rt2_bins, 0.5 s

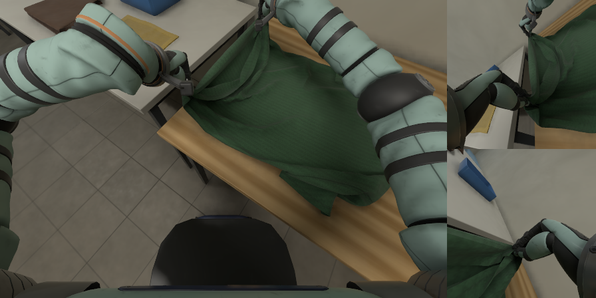R 837 -127 111, 53 3 -85, 82 24 52, 0, tips 9 32 104, 17 37 104, 4 43 106. L 520 89 111, 14 -10 -98, -98 15 -16, 0, tips 11 -33 105, 18 -41 105, 4 -41 105. Base. Head 0 48. Camera 226 0 389, 40 0 -91, 0 -100 0

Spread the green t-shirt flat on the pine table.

0 128 128 128 128 128 128 255 128 128 128 128 128 128 128 128 128 128 127 127 128 128 126 255 128 128 128 128 128 128 128 128 128 128 128 128 128 128
